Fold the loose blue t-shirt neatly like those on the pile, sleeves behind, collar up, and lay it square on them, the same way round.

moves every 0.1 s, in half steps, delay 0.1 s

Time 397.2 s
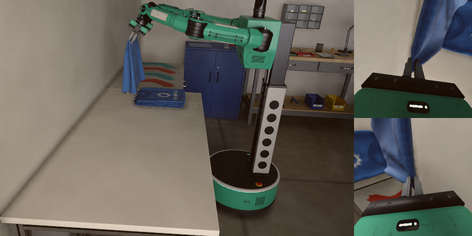C524 R427581765447585500415447501008e530547821 L424579714447585501585553499008e524545656

R448508511499500518500 L449508510501500520500
R454514506500500516500 L452516507500500516500
R455524505500500513500 L458524505500500513500
R463534504499500511500e493522465 L465534505500500510500
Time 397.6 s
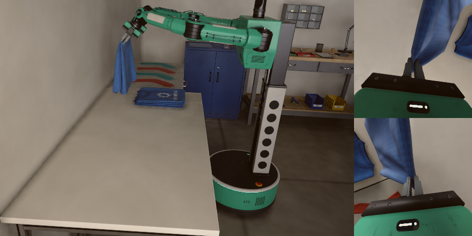C524 R415584767438578500422438501008e528551816 L412582716438578501578562499008e523549663

R473540501500500510500 L474542503500500510500
R488540502 L490538500e495520517
R504536499500500503500 L504536499
R516530500 L516530500
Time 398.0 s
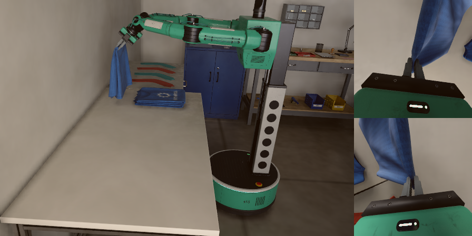C524 R409594768434575500425434500008e528555814 L407591716434575501575566499008e522554665

R520530499 L521532501501500502500
R523532500 L524528498
R526526500 L524526498
R518514501 L517514499
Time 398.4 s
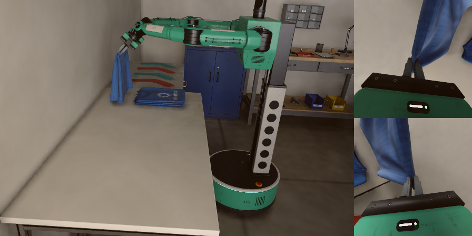C524 R413601767433574500426433501008e529559820 L410598716433574501574567499008e523557659

hold
hold
L504498502
hold
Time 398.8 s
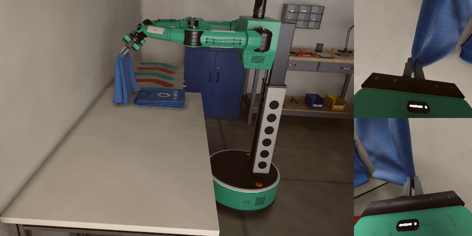C524 R414602768433575500425433501008e529559820 L412600716433575501575567499008e523557659

hold
R504496499
R506496498 L504496499
hold
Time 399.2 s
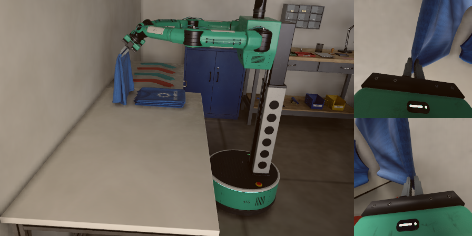C524 R415602767433575500425433501008e529559820 L412600716433575501575567499008e523557659

L504496499
hold
hold
hold
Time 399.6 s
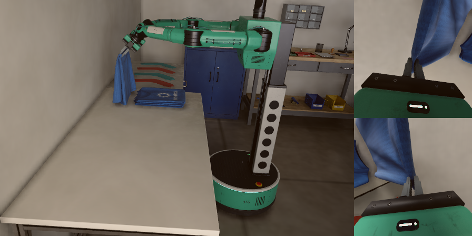C524 R415602767433575500425433501008e529559820 L412600716433575501575567499008e523557658

hold
hold
hold
hold
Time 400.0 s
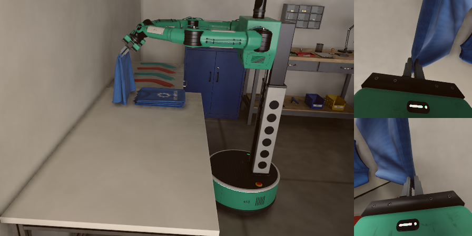C524 R415602767433575500425433501008e529559820 L412600716433575501575567499008e523557658

hold
hold
hold
hold
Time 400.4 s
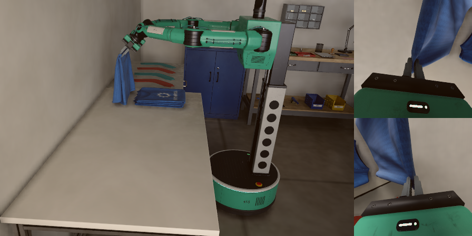C524 R415602767433575500425433501008e529559820 L412600716433575501575567499008e523557658

hold
hold
R518492501 L518492501
R531486501 L531486501
R538484503500502503500e504490525 L538484500
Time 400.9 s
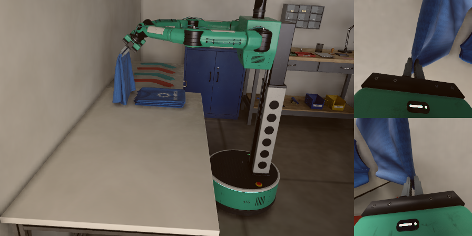C524 R417602767433575500425433501008e530559823 L414599716433574501574567499008e524556655

R541486500e506490526 L541486500
R542490502e507494525 L541492500
R544496501 L542496502
R545500502 L546500499498500501500
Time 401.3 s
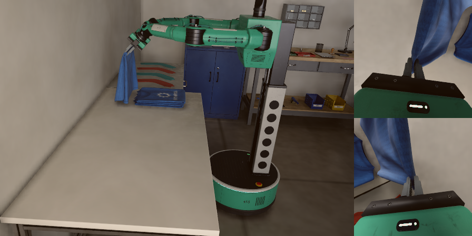C524 R425600767433574501426433501008e532557831 L423597716433574501574567499008e526556649

R547494501 L547492501500500503500e507490477
R550498501500500503500 L551498500
R551498503 L550496501
R551500503 L550500501501500502500
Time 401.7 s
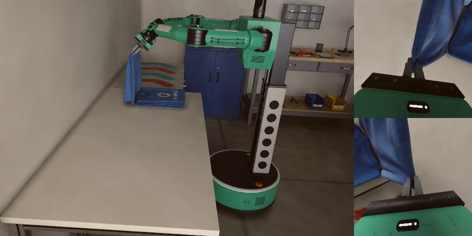C524 R435599767432573501427432501008e534556839 L432597716432574501574568499008e528554642

R550500501 L550502501500500503500
R548504500501500502500 L551504500
R550508498 L551506500
R550512501500500503500 L550510501501500502500
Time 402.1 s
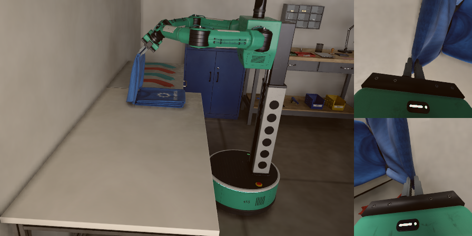C524 R446600768431573501427431501008e537557845 L443598716431573501573569499008e530554636

R548514503 L547514501e508502484
R545516502 L544516501500500503500
R544516501e508504517 L542516502
R540518502501500502500 L541518500
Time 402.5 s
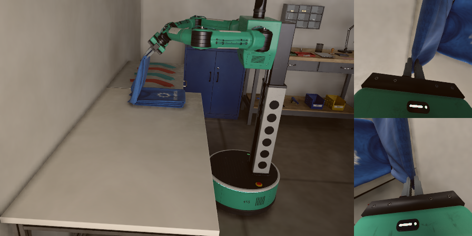C524 R456604768431572500428431501008e539558849 L453601717430572501572570499008e532555632

R537518501500500503500 L538518500
R536520500 L537520501500500503500
R534520501 L534520501
R531520501501500502500 L531520501
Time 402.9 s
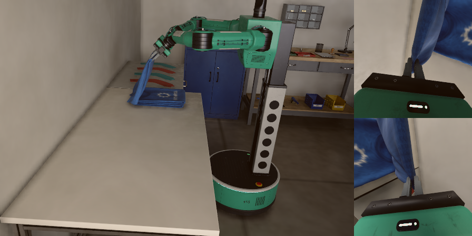C524 R464609768430571500429430501008e541561852 L461606717430571501571570499008e533558630

R528518500 L528518500
R517510499 L518510501
R507502499 L507502499
hold
